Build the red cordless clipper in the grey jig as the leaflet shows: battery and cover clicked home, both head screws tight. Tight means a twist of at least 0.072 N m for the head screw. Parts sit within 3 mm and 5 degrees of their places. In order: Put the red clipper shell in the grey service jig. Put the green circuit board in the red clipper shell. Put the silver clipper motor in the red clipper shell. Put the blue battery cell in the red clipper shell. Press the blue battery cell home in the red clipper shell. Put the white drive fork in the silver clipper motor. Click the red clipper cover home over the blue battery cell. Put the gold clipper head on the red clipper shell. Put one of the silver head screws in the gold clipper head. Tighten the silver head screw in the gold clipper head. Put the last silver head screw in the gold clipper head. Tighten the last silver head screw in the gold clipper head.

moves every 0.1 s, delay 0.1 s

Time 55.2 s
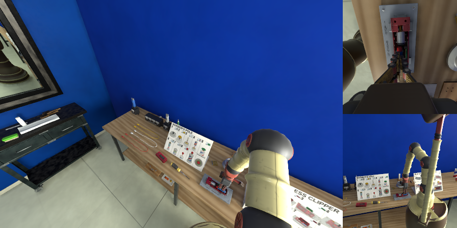C536 R595736344500600500558500581000e574572304

R509450504
R521447513
R532450521
R541457530
R545465534
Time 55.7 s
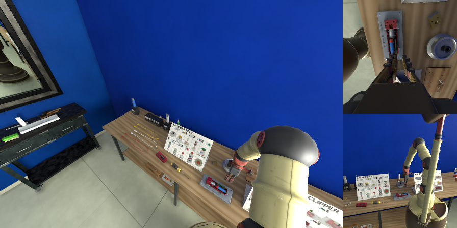C536 R606712352500600501558499581021e572561296

R547471537
R548474538500501500500
R548477538
R549479538
R551482536
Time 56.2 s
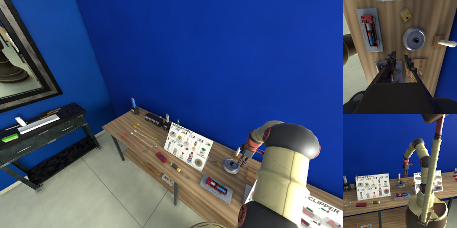C536 R632698372499600500559501581024e582565302

R554487531
R558495522
R561504511
R558515495501501499500
R554524481
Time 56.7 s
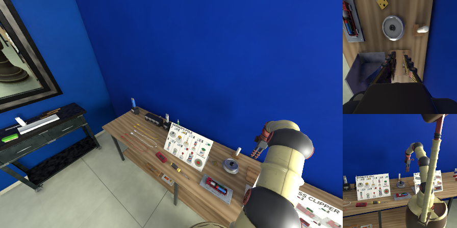C536 R666697383499600499559501581024e602583312

R548532472
R542537470
R533544475
R524548481
R511547489
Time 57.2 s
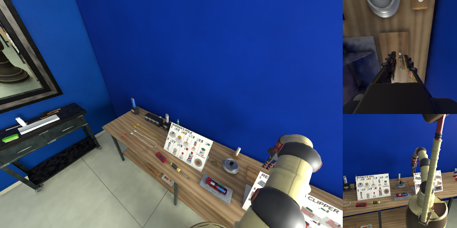C536 R686717372499600500559501580024e615596311

R502540496
R498530498
R498520498
R499509498
hold
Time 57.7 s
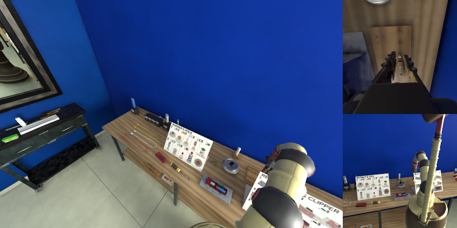C536 R688735370500600500559500580024e620608312

hold
hold
R498504500
R498509500
R498511500
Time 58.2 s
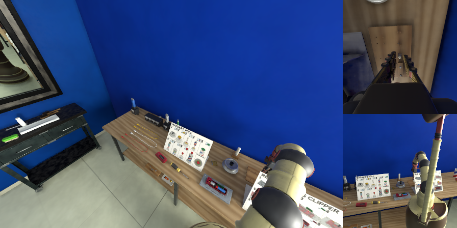C536 R688737370500600500559500580024e620610313

R499508499
R499504498
hold
hold
R498498499500500500476
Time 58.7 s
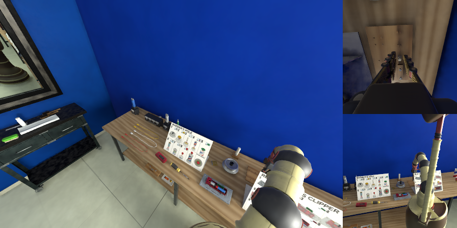C536 R688740370500600500559500580024e621612313

hold
R499498499
hold
hold
hold
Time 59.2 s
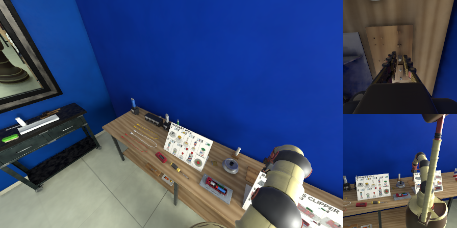C536 R688740370500600500559500580014e621612313

hold
hold
hold
hold
hold
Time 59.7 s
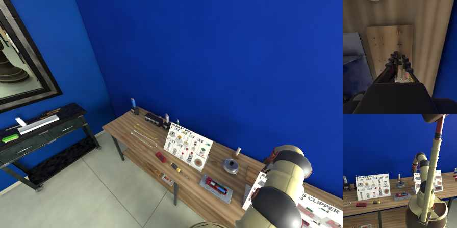C536 R688740370500600500559500580009e621612313

hold
R499486499
R499473499
R498459500
R494452502
R485446510500500500500
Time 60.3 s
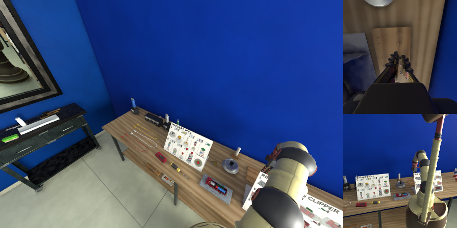C536 R687725371501600500559499580009e617601311

R475445518501500500500
R467447524501500500500
R462451525501500499500
R455458520
R447465512501499500500
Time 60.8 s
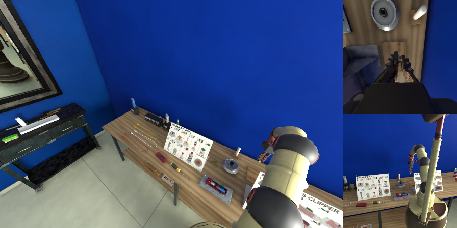C536 R669699382503600502559497580009e602582311

R441474502502499500500
R437482494502500500500
R436490487502500500500
R436496483501499500500
R437502480501499500500
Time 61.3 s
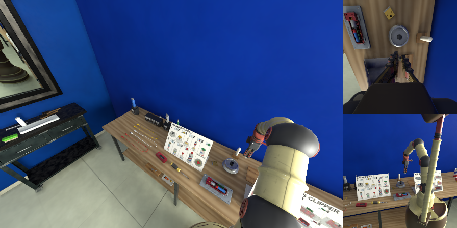C536 R640691381505600506559492581009e586567305

R438505479501500500500
R438508478501500500500
R439511477501500500500
R441516477501500500500
R442520477501499500500
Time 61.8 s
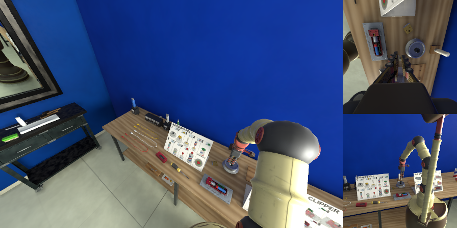C536 R607695370507599509558489580009e569557295

R446528478501499500500
R450535478501500500500
R457540480501500500500
R465542484502499500500
R479541489
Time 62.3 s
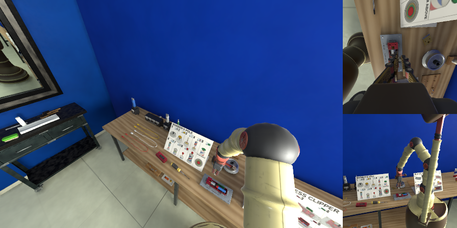C536 R579716359508599511557486581009e558560297

R491537494
R497529498
R500520499
R500509498
hold
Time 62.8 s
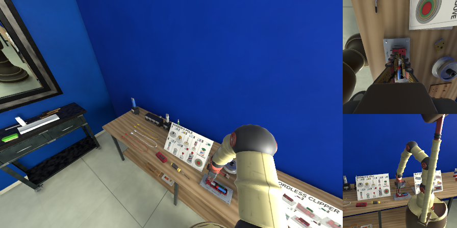C536 R576731357508599511557486581009e559568304

hold
hold
R500499500
hold
R500499500
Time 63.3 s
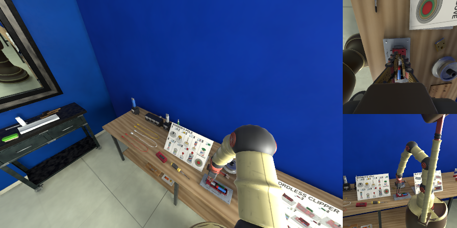C536 R576731358508599511557486581009e559568305

R501499500
hold
hold
hold
R499500499
R498502500
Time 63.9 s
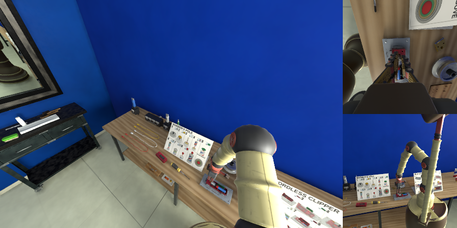C536 R576731358508599512557486581009e559568305

R499503500
R500502499
R500501498
hold
R499499497
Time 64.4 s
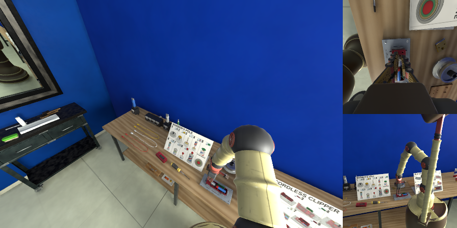C536 R576732358508599512557486581009e560570306

hold
R499499497
R499500497
R499500498
hold
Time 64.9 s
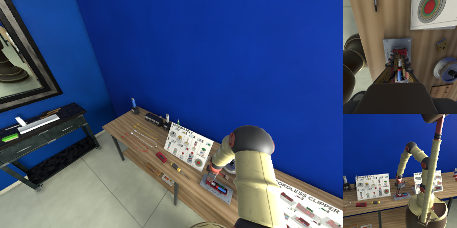C536 R576733357508599511557486581009e559570306

R500499500
hold
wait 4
R499498498
hold
hold
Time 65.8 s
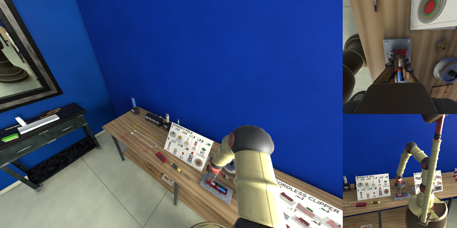C536 R576733357508599511557486581009e559570306

hold
R500498500498501501500
R500498501497501502500
R500498502496500503500
R501498502496500503500
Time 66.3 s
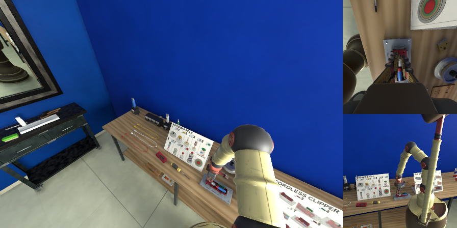C536 R576733358506599508558490581009e560570308

R501499501496500502500
R501499500497500502500
R500500500497500503500
R500500501497500503500
R501500500
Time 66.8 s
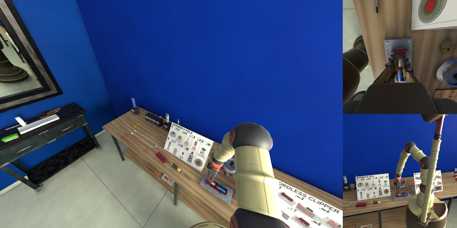C536 R576733359501600502558497581009e562571310

R501500500
R500500499500500500500
hold
hold
R499502498
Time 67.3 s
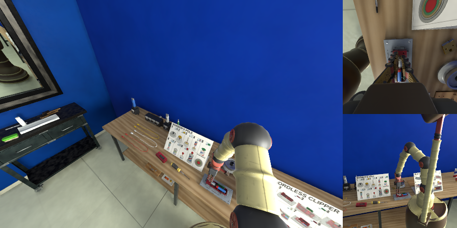C536 R576734359500600500558500581009e563572312

R499506498
R500508499
R500507499
R500503499
hold
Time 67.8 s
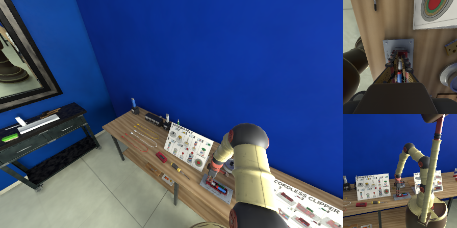C536 R576738359500600500558500581009e564575314

hold
hold
R499499499500500500510
R500499499500500500509
R500498499
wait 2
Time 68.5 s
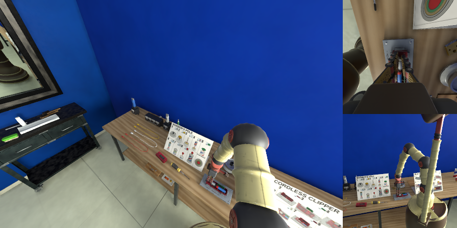C536 R576738359500600500558500581009e564575314

hold
hold
hold
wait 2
R501491498500500500482
R504485496
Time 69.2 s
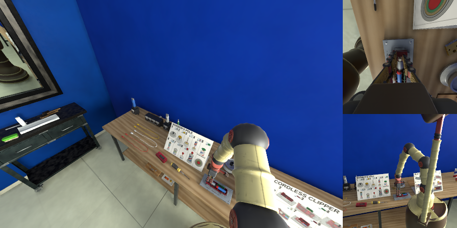C536 R576738359500600500558500581018e564575314

R511488490
R518496482
R523499480
R524499481
R522500481
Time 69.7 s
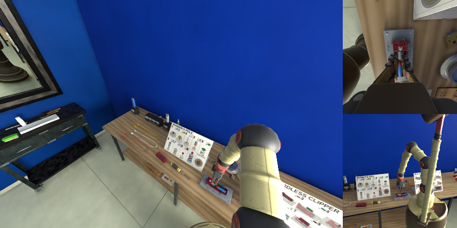C536 R585734352500600500558500581001e569571308

R520500482
R515501486
R511502489
R506505493
R501508497
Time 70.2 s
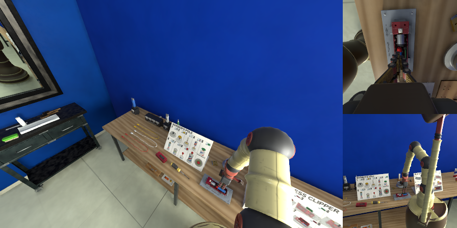C536 R594736345500600500558500581000e574572306

R499505499
hold
hold
hold
R499501499500501500500
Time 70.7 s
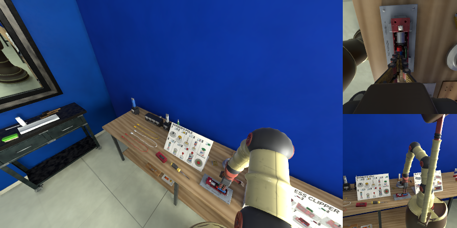C536 R594738344500600500558500581000e575573306

R499503499
R500504499
R500504499
R499504499
R499504499
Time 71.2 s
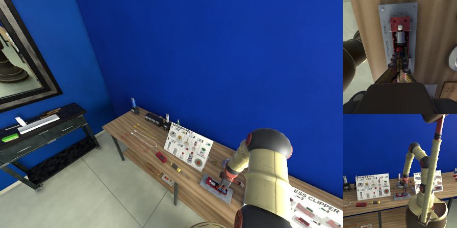C536 R595740344500600500559500581000e576575308

R499506499
R499508499
R499509499
hold
hold
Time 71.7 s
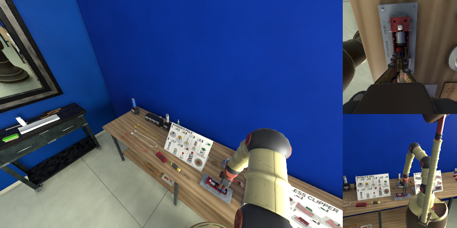C536 R595740346500600500559500581000e576575310

R499496499
R498482499
R496463500
R492452502500500500540
R478451509500501500540
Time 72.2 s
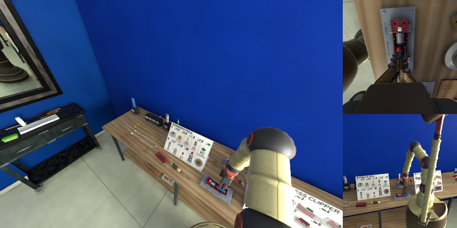C536 R593730345500600500559500581000e570566300

R464456520500502500540
R453467529500502500540
R447479532499502501540
R444487534499502501540
R444491534500502501540
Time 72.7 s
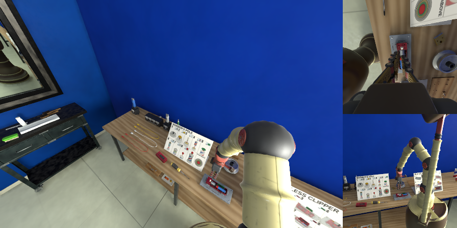C536 R571712359501600500562500579017e555559300

R444494533500503501540
R443495533501503501538
R443496533501502501500
R443496533501502501500
R443498534501502502500
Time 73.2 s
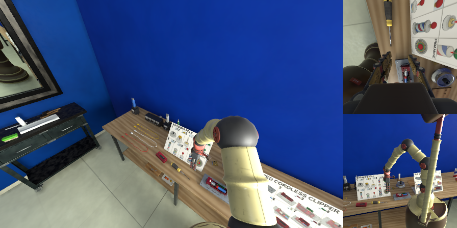C536 R541710377502600500565499576062e541563309

R443499535500502502500
R444500534500502501500
R444500534501502501500
R444502534501502501500
R445504534501503501500
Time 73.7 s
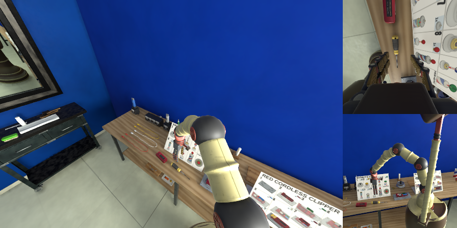C536 R510711396501600499568500573068e526573321

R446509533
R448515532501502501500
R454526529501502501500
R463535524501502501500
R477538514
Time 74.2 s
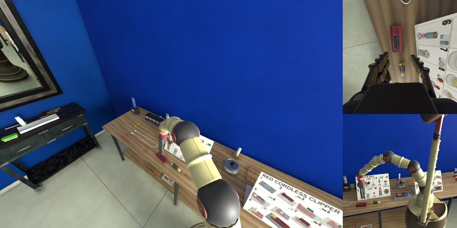C536 R483721413501600499571500570068e512593334

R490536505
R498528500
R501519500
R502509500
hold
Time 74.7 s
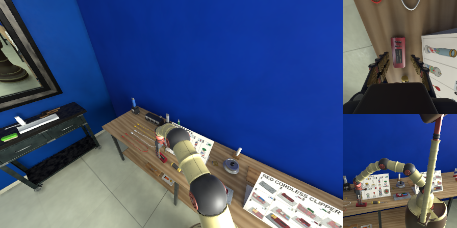C536 R478736416501600499572500570068e509603338

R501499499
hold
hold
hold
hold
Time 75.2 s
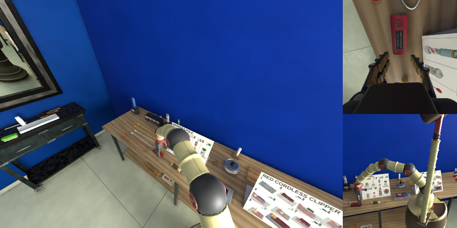C536 R478737416501600500572500570068e509603338

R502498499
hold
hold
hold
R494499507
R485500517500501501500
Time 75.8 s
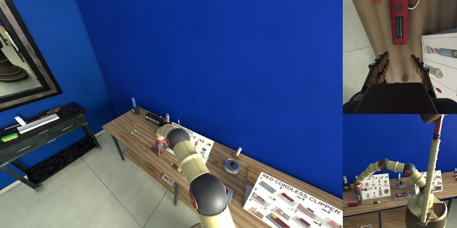C536 R479737416501600500572500570068e510603338

R478501524
R476502526
R477501525501500500500
R481500521
R485499516
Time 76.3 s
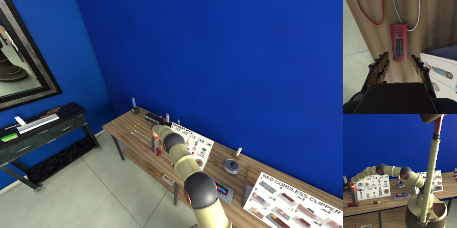C536 R466739429501600499572500569068e503621344

R490499511
R496498505
R500498501
hold
hold
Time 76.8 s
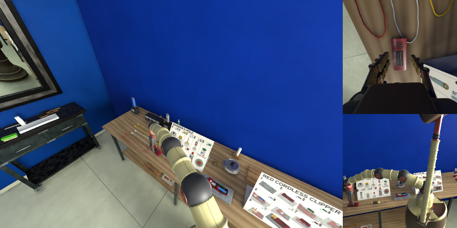C536 R462739434500600500572500569068e502626345

R501506498
R501515498
R502518498
R502513499
R502506498
